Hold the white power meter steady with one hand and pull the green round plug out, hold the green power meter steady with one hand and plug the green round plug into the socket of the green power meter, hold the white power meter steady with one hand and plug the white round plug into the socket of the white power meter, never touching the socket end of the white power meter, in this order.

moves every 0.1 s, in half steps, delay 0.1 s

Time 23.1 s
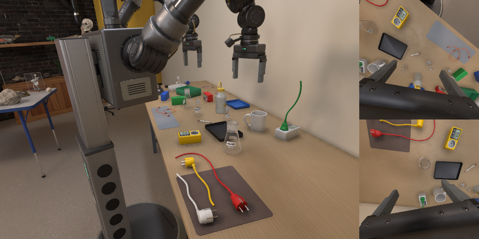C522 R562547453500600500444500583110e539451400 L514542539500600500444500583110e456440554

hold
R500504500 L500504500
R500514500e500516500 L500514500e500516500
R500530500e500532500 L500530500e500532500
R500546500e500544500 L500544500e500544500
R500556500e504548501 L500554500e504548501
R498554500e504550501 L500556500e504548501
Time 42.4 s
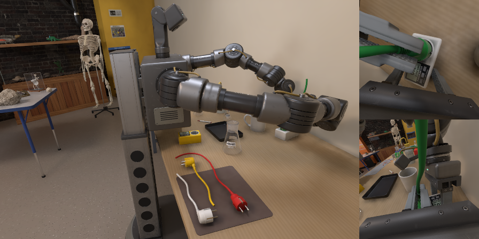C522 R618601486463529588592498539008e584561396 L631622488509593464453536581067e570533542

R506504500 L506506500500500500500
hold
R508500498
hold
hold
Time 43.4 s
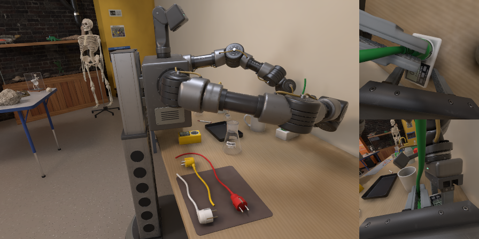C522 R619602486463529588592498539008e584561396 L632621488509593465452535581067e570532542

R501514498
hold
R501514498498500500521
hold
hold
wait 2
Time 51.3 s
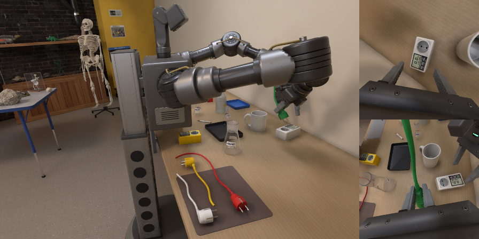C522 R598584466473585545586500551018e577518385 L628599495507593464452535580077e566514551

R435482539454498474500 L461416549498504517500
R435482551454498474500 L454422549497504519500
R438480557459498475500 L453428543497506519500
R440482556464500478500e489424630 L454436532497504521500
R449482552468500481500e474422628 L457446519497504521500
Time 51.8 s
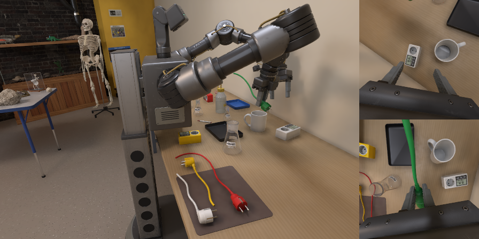C522 R582580478494599510586500552018e577499411 L617580506492592461450530581077e560501561

R462488538476500487500e472440602 L458456504497504521500
R475492525484500494500 L459466492497506521500
R488496511493500498500 L463476476497506521500
L468486461497504519500
L469498450497504519500
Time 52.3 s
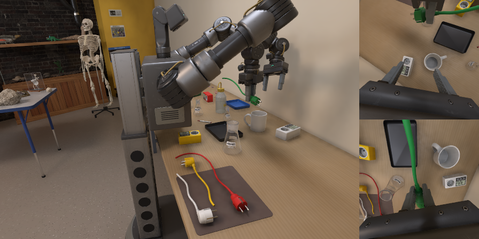C522 R577578484501600497586501551018e572491426 L608572503474588459448523582077e559499560

L468504444497504519500
L471512443496504517500
L477516450498504515500
L484518461499502511500
L489514472498502507500
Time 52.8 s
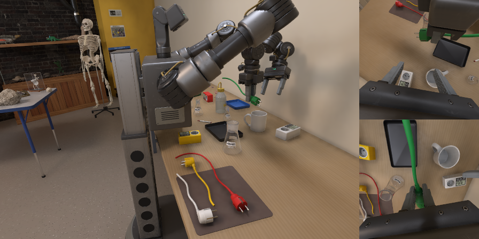C522 R577578484500600497586501552018e572491426 L601575489461582458448517584077e563505552

L495506487
hold
hold
hold
hold
hold
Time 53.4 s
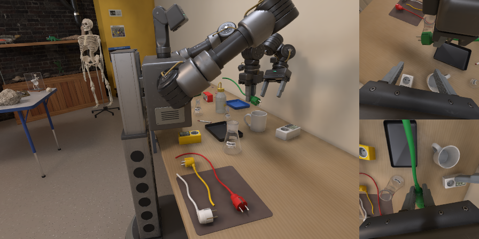C522 R577578484500600497586501552018e572491426 L601575488460581458448518584077e563506551

hold
R496498499
hold
hold
R500498500
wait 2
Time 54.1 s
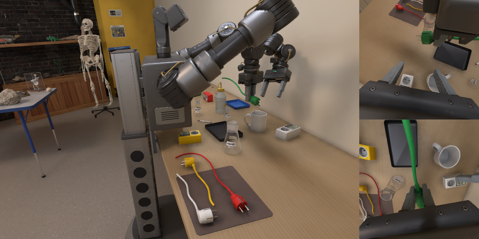C522 R576578484500600497586501552018e572491426 L601575488460581458448518584077e563506551

B500500499
B498500495
B496500488
B494500479
L497500497 B492500471
B490500464
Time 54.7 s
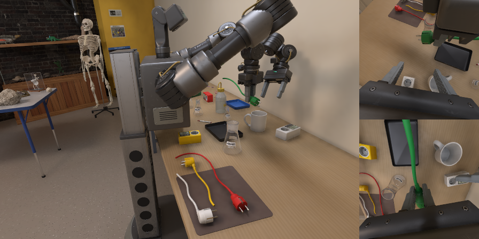C522 R574578480500600497588501548018e567491420 L599575483458581459451518586077e564506546

B487500458
R498498499 L498498499 B485501451
R498498499 L498498499 B483501445
B482501439
B480501434
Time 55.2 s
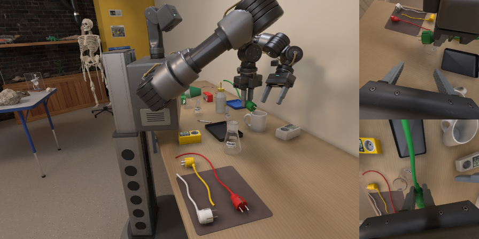C522 R563578459500600497595501531018e546491403 L588576457451581468469518593077e565506528

B479501428
R498500500 B477502423
L498498499 B476502420
R498498499 B475502417
B475502416
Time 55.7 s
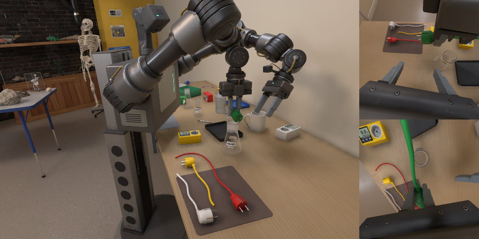C522 R540578434499600498600501503018e508491385 L563576425445581483495518598077e561506499

B474502413
B474502412
B473502412
B473503411
B473503411
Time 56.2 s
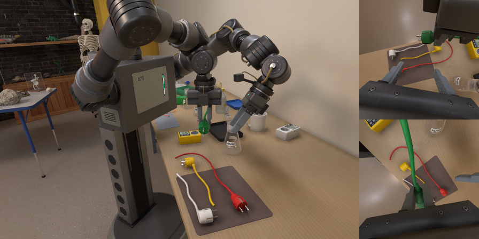C522 R506578414498600498596501472018e461491378 L526576399442581501526518595077e547506470

B474503413
B475502418
B476502421
R502500501498500500500 B476502422
R500500502 B477502425
